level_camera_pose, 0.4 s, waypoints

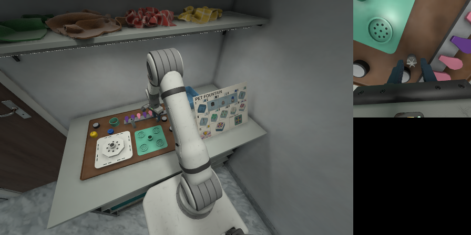R -144 660 599, 0 100 0, -76 0 65, 36. Base. Camera 706, 0 74 67, 100 0 0
R464665400500600500424500565036 B500500500

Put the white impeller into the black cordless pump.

R464667400500600501424500565018
